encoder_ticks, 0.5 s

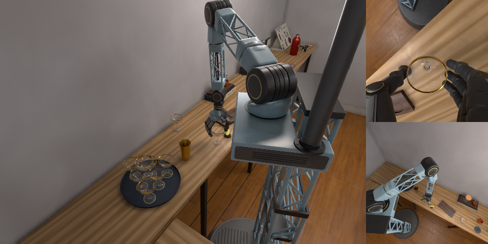R joints 59 66 -4 117 -51 -5 -34, 282 -437 109, -1 0 -100, 91 42 -1, 91, tips 0 -58 176, 30 55 178, 0 56 178, -30 54 178. Torso joints 924. Camera 172 817 1072, 22 -79 -58, -97 -24 -5
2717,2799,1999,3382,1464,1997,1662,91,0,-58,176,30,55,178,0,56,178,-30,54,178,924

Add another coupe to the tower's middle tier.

2716,2798,1997,3383,1465,1994,1662,76,0,-53,176,30,48,178,0,51,178,-30,48,178,924
